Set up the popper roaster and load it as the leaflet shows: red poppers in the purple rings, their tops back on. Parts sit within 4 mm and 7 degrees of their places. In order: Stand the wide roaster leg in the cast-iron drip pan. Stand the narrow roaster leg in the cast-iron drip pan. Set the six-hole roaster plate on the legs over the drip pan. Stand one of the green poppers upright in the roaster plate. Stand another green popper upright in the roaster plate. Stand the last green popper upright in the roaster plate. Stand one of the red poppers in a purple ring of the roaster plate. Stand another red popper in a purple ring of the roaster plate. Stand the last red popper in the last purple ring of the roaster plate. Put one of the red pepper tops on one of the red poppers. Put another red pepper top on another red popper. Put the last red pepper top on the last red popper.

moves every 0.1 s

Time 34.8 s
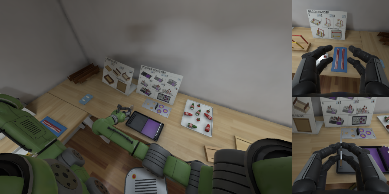C550 R467655347537557573589500455000t519496645i518509646m482508645r482495645e512620265 L326607318424558531538500593040t518528647i518472647m482472647r482528647e424614260

hold
hold
R502509499
R502521501
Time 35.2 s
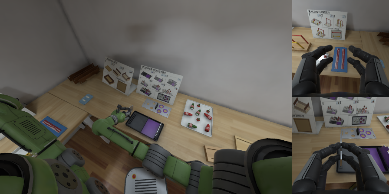C550 R467656347537557573589500455000t519496645i518509646m482508645r482495645e512620265 L326607318424557531538500593040t518528647i518472647m482472647r482528647e424614260

R502534502
R502540502500501500500
R503540500
R502534499
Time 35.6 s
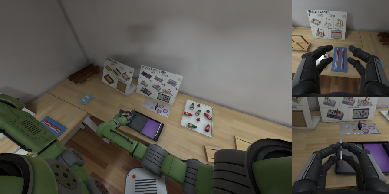C550 R467671348538557573589499454000t519496645i518509646m482508645r482495645e511624266 L326607318424558531538500593040t518528647i518472647m482472647r482528647e424614260

R502525498
R502518499
R501509499
hold
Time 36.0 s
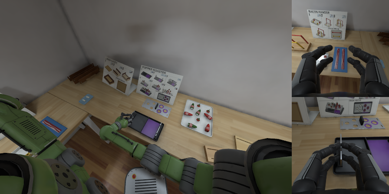C550 R467680348538557573589500454000t519496645i518509646m482508645r482495645e510626267 L326607317424557531538500593040t518528647i518472647m482472647r482528647e424614260

hold
Rm500459467r500540469
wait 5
R500500499
R500502499500499499500
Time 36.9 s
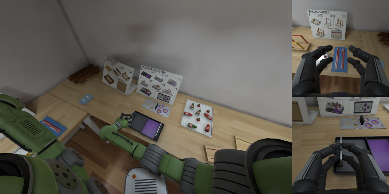C550 R467680348538557573589500454000t519496645i518509646m482508645r482495646e510626267 L326607318424558531538500593040t518528647i518472647m482472647r482528647e424614260

R499504499
R499506499500498499500
R500507499
R501508499
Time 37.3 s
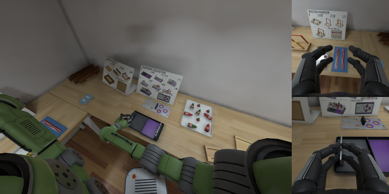C550 R466681349537555574590499456000t519496645i518509645m482508645r482495646e509626267 L326607318424557531538500593040t518528647i518472647m482472647r482528647e424615261

R502509500
R503510500
R503511500
R501499499500500500500
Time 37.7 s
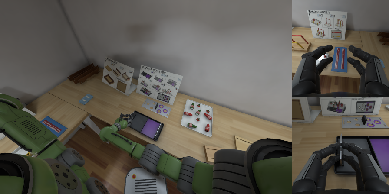C550 R465683349537556574590499456000t519495646i518508645m482508645r482495645e508626268 L326607318424557531538500593040t518528647i518472647m482472647r482528647e424615261

R502499498500500500500t500531478i500459469m500460469r500541467
hold
hold
R502500499
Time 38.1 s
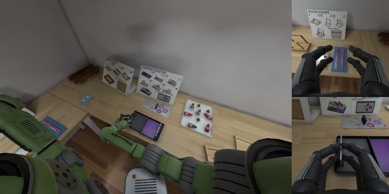C550 R466682348537556574590499456000t519495646i518508645m482508645r482495645e509626267 L326607318424558531538500593040t518528647i518472647m482472647r482528647e424614260

hold
R502500499499500500500
R503502499
R503504499
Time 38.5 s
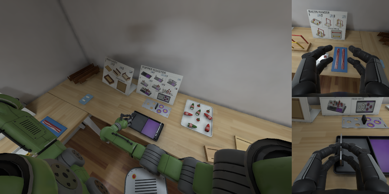C550 R466683349537556574590499456000t519496646i518508645m482508645r482495645e509626267 L326607318424558531538500593040t518528647i518472647m482472647r482528647e424614260

R503507499
R503509498
R501499499500500500500
hold
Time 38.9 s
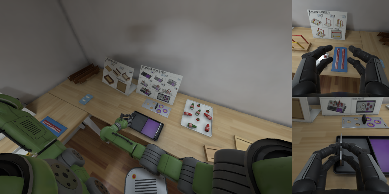C550 R466682349536557574590499457000t519496646i518508645m482508645r482495645e508626268 L326607318424557531538500593040t518528647i518472647m482472647r482528647e424614261

R501500500
hold
hold
hold
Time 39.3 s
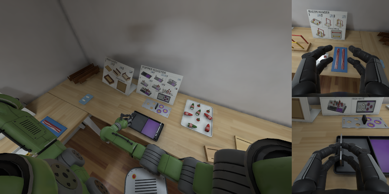C550 R466682349537557574590499457000t519495646i518508645m482508645r482495645e509626267 L326607318424558531538500593040t518528647i518472647m482472647r482528647e424614260

R503497497500501500500
R504494497
R503494498500501500500
hold
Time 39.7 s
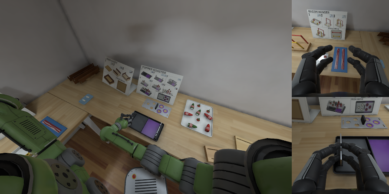C550 R467681348537557573590499456000t519496646i518508645m482508645r482495645e510626266 L326607317424558531538500593040t518528647i518472647m482472647r482528647e425614260

hold
hold
hold
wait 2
R501501499
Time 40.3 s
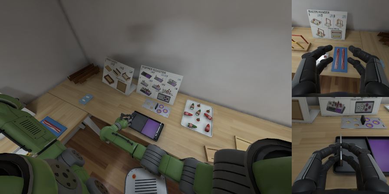C550 R467681348537557573590499456000t519496646i518508645m482508645r482495645e510626266 L326607317424558531538500593040t518528647i518472647m482472647r482528647e425614260

R501504499501501499500
R501505499
R501506499
R501506499500500499500
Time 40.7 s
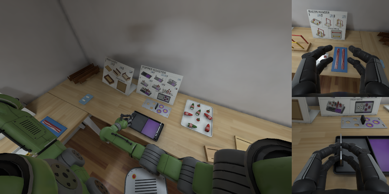C550 R466683348538556574589499455000t519496646i518508645m482508645r482495645e508626267 L326607318424558531538500593040t518528647i518472647m482472647r482528647e425614260

R502508498
R501499499500500500500
R502499499
hold
